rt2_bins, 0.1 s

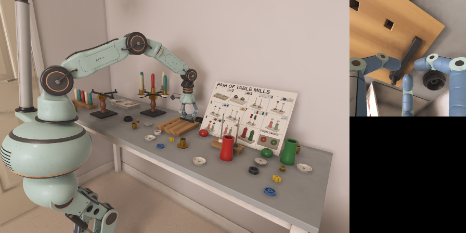R 577 -248 49, 0 0 -100, 100 0 0, 24, tips 0 -21 131, 17 10 131, -16 10 131. Base. Camera -415 -940 475, 74 58 -33, 63 -78 3

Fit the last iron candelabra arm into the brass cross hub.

0 128 128 123 128 128 128 207 128 128 128 128 128 128 128 128 128 128 128 128
